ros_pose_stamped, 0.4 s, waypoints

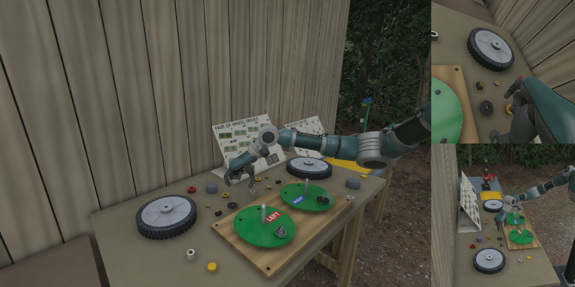R 605 -44 98, 0 0 -100, 72 69 0, 43, tips 15 7 120, 15 87 121, 6 43 74, -10 41 66, -22 39 60. Base. Camera 75 439 501, 77 -56 -31, -60 -80 -5
pose: {position: {x: 0.6051, y: -0.0443, z: 0.0983}, orientation: {x: 0.394, y: 0.919, z: 0.000, w: 0.002}}
gripper: {position: 0.0429}
thumb: {thumb_x: 0.0154, thumb_y: 0.0073, thumb_z: 0.1197}
index: {index_x: 0.0150, index_y: 0.0869, index_z: 0.1205}
middle: {middle_x: 0.0061, middle_y: 0.0434, middle_z: 0.0742}
ring: {ring_x: -0.0097, ring_y: 0.0405, ring_z: 0.0657}
little: {little_x: -0.0216, little_y: 0.0391, little_z: 0.0597}
base: {forward: 0.0000, left: 0.0000, turn_left: 0.000}

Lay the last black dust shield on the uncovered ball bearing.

pose: {position: {x: 0.6252, y: -0.0242, z: 0.0298}, orientation: {x: 0.256, y: 0.967, z: 0.002, w: 0.001}}
gripper: {position: 0.0427}
thumb: {thumb_x: 0.0154, thumb_y: 0.0077, thumb_z: 0.1182}
index: {index_x: 0.0150, index_y: 0.0854, index_z: 0.1185}
middle: {middle_x: 0.0061, middle_y: 0.0434, middle_z: 0.0741}
ring: {ring_x: -0.0097, ring_y: 0.0403, ring_z: 0.0659}
little: {little_x: -0.0215, little_y: 0.0391, little_z: 0.0598}
base: {forward: 0.0002, left: -0.0001, turn_left: 0.000}
